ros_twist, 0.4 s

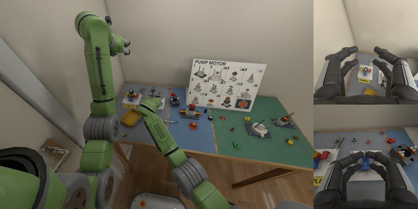R 659 104 64, 83 -1 -56, -1 -100 0, 3, tips 18 -12 144, 18 8 142, -18 19 146, -18 -20 146. L 678 281 368, 81 11 -58, 13 -99 0, 36, tips 18 26 147, 18 -26 146, -18 -27 146, -18 27 147. Base. Camera 112 13 630, 66 10 -75, 15 -99 0

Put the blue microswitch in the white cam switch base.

right_twist: {linear: {x: 0.002, y: -0.002, z: -0.006}, angular: {x: 0.02, y: 0.03, z: 0.02}}
right_gripper: {position: 0.003}
right_thumb: {thumb_x: 0.000, thumb_y: 0.000, thumb_z: 0.000}
right_index: {index_x: 0.000, index_y: 0.000, index_z: 0.000}
right_middle: {middle_x: 0.000, middle_y: 0.000, middle_z: 0.000}
right_ring: {ring_x: 0.000, ring_y: 0.000, ring_z: 0.000}
left_twist: {linear: {x: 0.000, y: 0.000, z: 0.000}, angular: {x: 0.00, y: 0.00, z: 0.00}}
left_gripper: {position: 0.036}
left_thumb: {thumb_x: 0.000, thumb_y: 0.000, thumb_z: 0.000}
left_index: {index_x: 0.000, index_y: 0.000, index_z: 0.000}
left_middle: {middle_x: 0.000, middle_y: 0.000, middle_z: 0.000}
left_ring: {ring_x: 0.000, ring_y: 0.000, ring_z: 0.000}
cmd_vel: {linear: {x: 0.000, y: 0.000}, angular: {z: 0.000}}
